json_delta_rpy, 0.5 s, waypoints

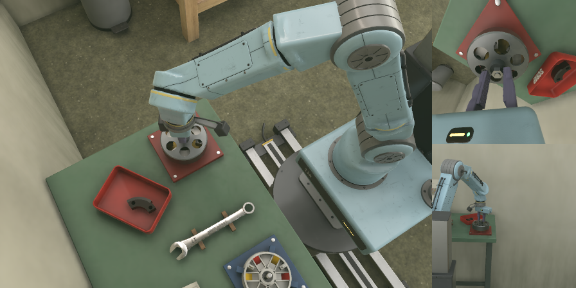R 471 -228 904, 1 0 -100, 51 86 1, 25. Camera 590 115 1692, -20 -34 -92, -86 51 1

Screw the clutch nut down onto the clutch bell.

{"arm": {"position": {"x": -11.4, "y": 0.0, "z": 0.4}, "rotation": {"roll": -0.3, "pitch": 0.4, "yaw": 61.1}}}
